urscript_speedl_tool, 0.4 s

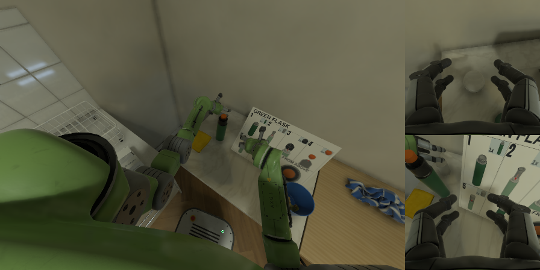R 242 568 357, 15 71 69, 98 0 -22, 55, tips 18 -36 147, 18 35 146, -18 36 146, -18 -36 146. L 139 657 675, 56 65 51, 68 -1 -74, 78, tips 19 47 147, 18 -47 147, -18 -47 146, -18 47 147. Base. Camera 780, 0 82 57, 100 0 0

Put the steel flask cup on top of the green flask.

speedl(in_tool([-0.001, 0.000, -0.001, 0.00, 0.00, 0.00]), a=5) # right
rq_move(143) # right
set_thumb([0.000, 0.000, 0.000]) # right
set_index([0.000, 0.000, 0.000]) # right
set_middle([0.000, 0.000, 0.000]) # right
set_ring([0.000, 0.000, 0.000]) # right
speedl(in_tool([0.001, 0.010, 0.022, 0.00, 0.00, 0.01]), a=5) # left
rq_move(97) # left
set_thumb([0.000, 0.000, 0.000]) # left
set_index([0.000, 0.000, 0.000]) # left
set_middle([0.000, 0.000, 0.000]) # left
set_ring([0.000, 0.000, 0.000]) # left
set_base([0.000, 0.000, 0.000])
